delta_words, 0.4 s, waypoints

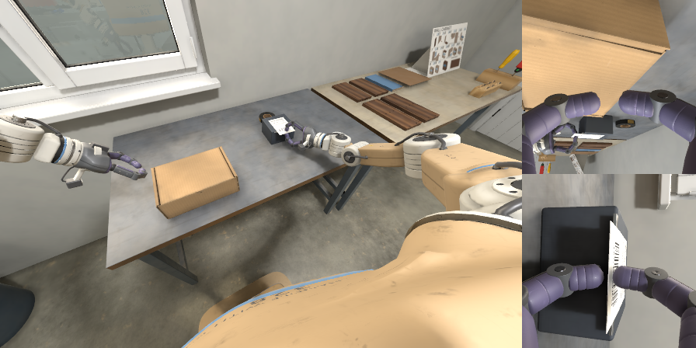R 105 464 627, -77 19 61, -9 -98 19, 6, tips 0 -12 130, 0 10 131. L -348 387 341, 40 82 42, -73 0 68, 13, tips 0 15 130, 0 -14 131. Base. Head -27 50. Camera 535, 0 77 64, 100 0 0

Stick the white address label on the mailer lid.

R right 0 tipaway 0 close 6t500506500i500499500 L right 0 open 1t500500500i500500500 B500500500
